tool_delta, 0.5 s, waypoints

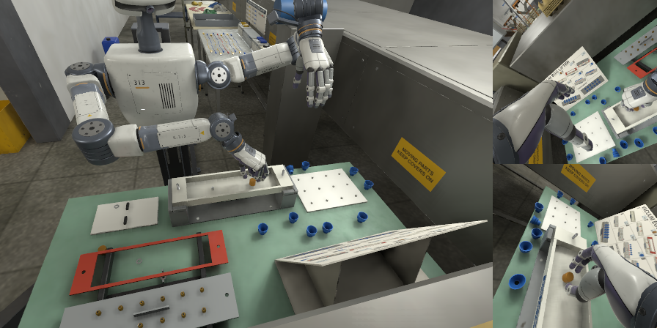R 49 574 602, -1 100 0, 99 1 -10, 30, tips 14 24 124, 24 69 125, 6 69 126, -10 41 64, -22 40 58. L 177 288 649, 0 100 0, -24 0 97, 96, tips 15 12 123, 21 -106 124, 4 -106 125, -13 -107 122, -28 -104 102. Base. Camera 690, 3 65 76, 100 -5 0

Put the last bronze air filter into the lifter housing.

R441416470494502487499t500501500i500501500m500501500r500499502l501500502 L500500500 B499500500
